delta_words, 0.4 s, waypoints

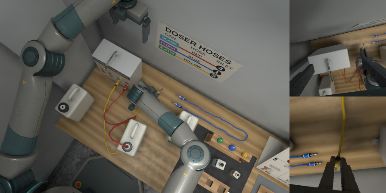R 62 1114 289, 36 90 25, -60 1 80, 15. L -53 737 442, 0 100 0, 82 0 -57, 128. Camera 2000, 0 97 24, 100 0 0

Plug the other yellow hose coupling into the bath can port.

R right 20 up 70 near 70 cw 12 tipleft 17 close 14 L right 1 tipaway 0
